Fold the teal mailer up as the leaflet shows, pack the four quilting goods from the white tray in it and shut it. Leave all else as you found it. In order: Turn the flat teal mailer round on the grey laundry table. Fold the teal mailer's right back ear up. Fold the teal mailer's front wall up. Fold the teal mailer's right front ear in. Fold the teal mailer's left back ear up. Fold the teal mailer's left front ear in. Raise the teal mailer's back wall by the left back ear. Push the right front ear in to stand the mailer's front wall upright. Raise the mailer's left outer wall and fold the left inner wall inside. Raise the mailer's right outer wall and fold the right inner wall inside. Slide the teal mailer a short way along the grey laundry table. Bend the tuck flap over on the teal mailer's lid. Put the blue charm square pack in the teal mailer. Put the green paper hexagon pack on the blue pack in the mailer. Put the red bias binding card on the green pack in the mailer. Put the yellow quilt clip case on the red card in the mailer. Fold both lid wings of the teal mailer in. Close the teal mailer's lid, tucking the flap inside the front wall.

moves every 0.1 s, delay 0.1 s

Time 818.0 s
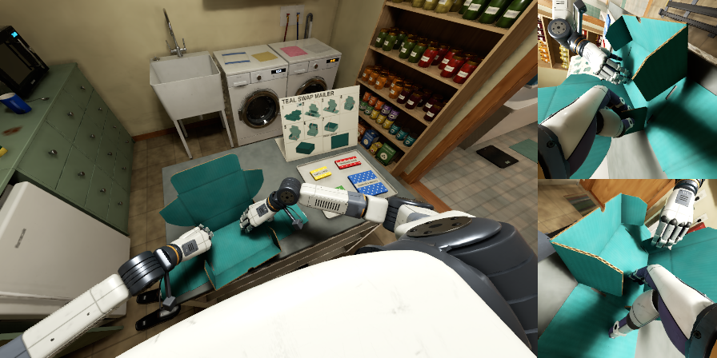C553 R490667324492598516409499458096t515487623i521603625m504607625r488606621l472603603e591610305 L441656304478584550409501459000t515457623i521445626m504447624r487450621l472449609e374598214 E477553

Rt501501500m501499501
Ri498489502
Rt501502500m501498501
Ri498490502
Rt500503500
Rt500503500i498489502
hold
Rt500503501
hold
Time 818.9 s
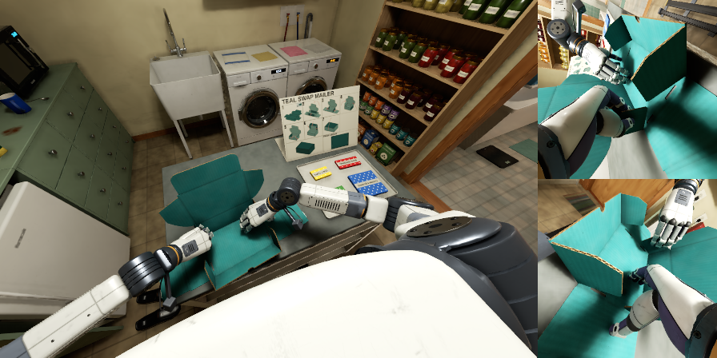C553 R490667324492598516409499458096t516491623i521603625m504607625r488606621l472603603e591610305 L442656304478583550409501459000t515457623i521445626m504447624r487450621l472449609e374598214 E477553

Lt504467481m501508496
hold
hold
hold
Rm500498500
hold
Rt500501500
Ri499488503m500497501
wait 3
Rt500502501
Lt503467482i499523488
Ri500489503
Rt500501500i500489502
hold
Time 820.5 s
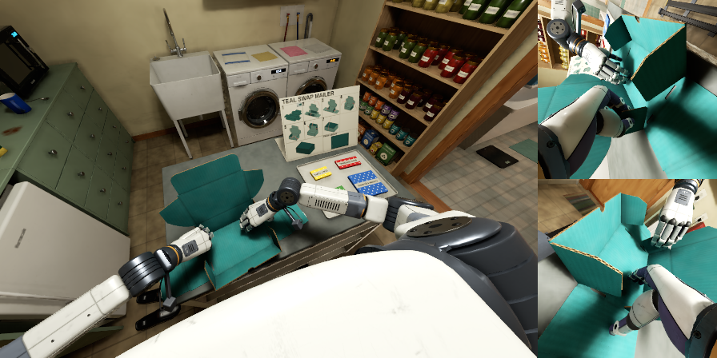C553 R490667324492598516409499458096t516491623i520602625m504606625r488606621l472603603e591610305 L442656304478583550409501459000t515457623i520445626m505447624r487450621l472449609e374598214 E477553

hold
R504508504502500497500t500502501m500496501r500498500l500499501 L498509500
R507493503505497501500t499518502i501490500m500487500r500487500l500490505 L500513497503500503500
R510478501508494505500t499517502i501492500m500488500 L502516494508499505500
R511472496510493509500t499513500i501497498m500489499r500488500l500491504 L501515493507499505500
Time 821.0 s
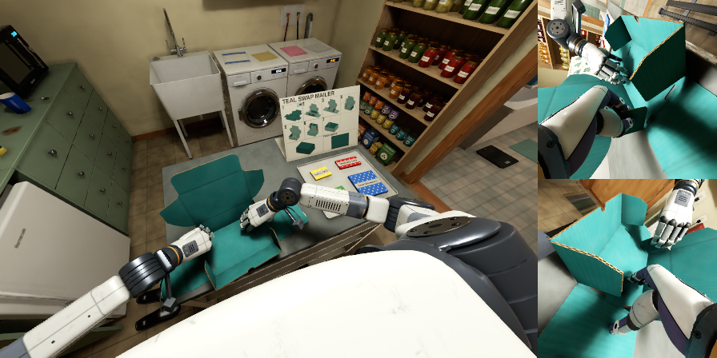C553 R491666324491598518410499457088t516495624i520595627m504601626r488603621l472601604e593609304 L442657303477582552409501459000t515457623i520445626m505447624r487450621l472449609e375599212 E477553

R511477492512494511500t500508499i500497498m500488500r500488500l500490503 L499512496
R511489489513495512500t500509499i500493499m500488500r500487500l500489502
R510498489513496512500t500512500i500489500m500488500r500488500l500486501
R512502488513497513500t500511500i500488500m500488500r500488500l500489500
R512503488513497513500t500509500i500488500m500488500r500489500l500490499
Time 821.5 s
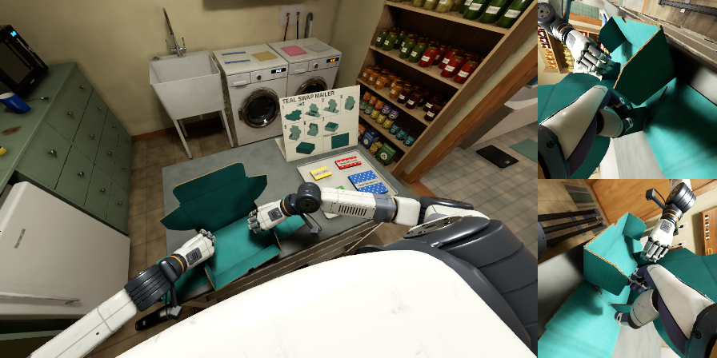C553 R495656320471589535415493448053t515515624i521584625m504582625r488582621l473582610e606601298 L443658302474577559409500459000t515457623i520445626m505447624r487450621l472449609e378602207 E477553

R512503487513496513500t500502500i500493500m500495500r500495500l500497500
R512504487512496512500t500502500i500495500m500495500r500496500l500497500 Lt504468483i499524488m500508497r502506497
R511504488512497511500t501505499i500496500
R510504489511498511500t502521494i500489497m500493498
R506506495508499508500t501507498i500495499m500498499 Li498524487r501504498
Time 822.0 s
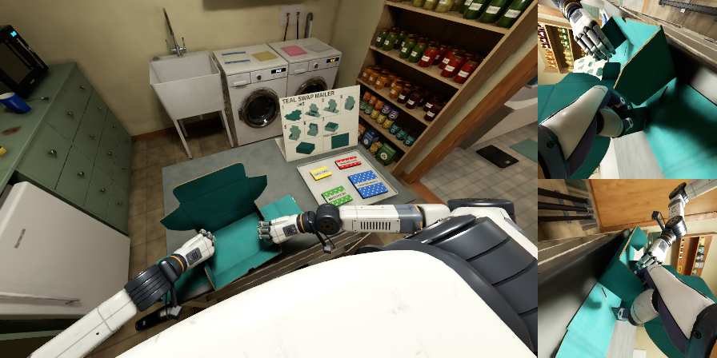C553 R500657314451571551421487441032t515523624i521571625m504571625r488572621l472573609e616591293 L443658302474576559409500459000t516457623i521445626m504447625r488450621l472449609e378602207 E477553

R502510505504499504500t499495501i500501500m500501500
R495512509501499501500t499488503
R494513511i500504501
R493509511
R493505514
